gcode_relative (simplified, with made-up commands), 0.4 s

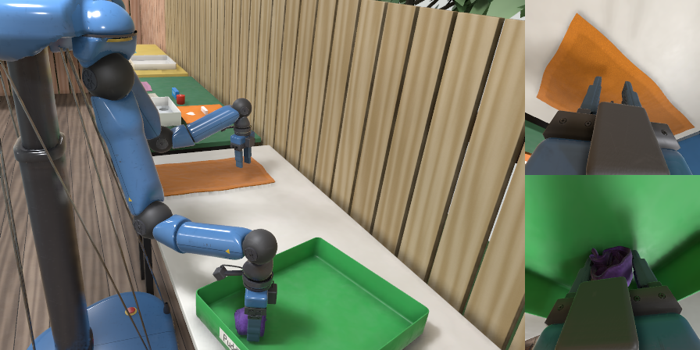R 359 -550 801, 0 0 -100, -35 -94 0, 65. L 554 216 871, 8 0 -100, -82 -56 -6, 40. Base. Camera 86 -1263 1557, 32 85 -43, 95 -32 7

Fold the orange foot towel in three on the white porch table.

T1 G91 G1 X1.6 Y4.2 Z3.8 A0.0 B0.0 C0.0 S80.5
